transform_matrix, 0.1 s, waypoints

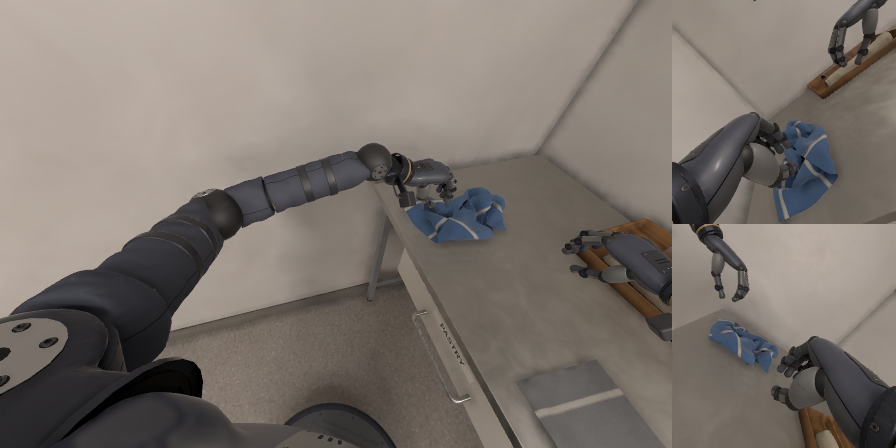R 558 -322 1002, 44 24 -87, 75 43 50, 21, tips 15 29 125, 21 65 125, 4 65 125, -13 65 122, -28 67 109. L 639 -47 1002, 25 -34 -91, -53 74 -42, 20, tips 15 -29 124, 21 -64 126, 4 -64 125, -13 -65 122, -27 -67 110. Base. Head 20 49. Camera 123 27 1438, 62 23 -75, 34 -94 0
right matrix: -0.493 0.754 0.435 0.558 0.870 0.429 0.243 -0.322 -0.004 0.498 -0.867 1.002; gripper: 0.021; thumb: 0.015 0.029 0.125; index: 0.021 0.065 0.125; middle: 0.004 0.065 0.125; ring: -0.013 0.065 0.122; little: -0.028 0.067 0.109
left matrix: -0.812 -0.529 0.246 0.639 -0.584 0.736 -0.343 -0.047 0.001 -0.422 -0.907 1.002; gripper: 0.020; thumb: 0.015 -0.029 0.124; index: 0.021 -0.064 0.126; middle: 0.004 -0.064 0.125; ring: -0.013 -0.065 0.122; little: -0.027 -0.067 0.110
base: 0.000 0.000 0.000
head: 0.352 0.851

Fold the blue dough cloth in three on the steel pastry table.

right matrix: -0.501 0.750 0.433 0.559 0.866 0.436 0.246 -0.321 -0.004 0.498 -0.867 1.002; index: 0.021 0.065 0.126; middle: 0.004 0.066 0.125; little: -0.028 0.066 0.109
left matrix: -0.807 -0.536 0.247 0.634 -0.591 0.731 -0.342 -0.047 0.002 -0.422 -0.907 1.002
base: 0.004 0.000 0.000
head: 0.343 0.851
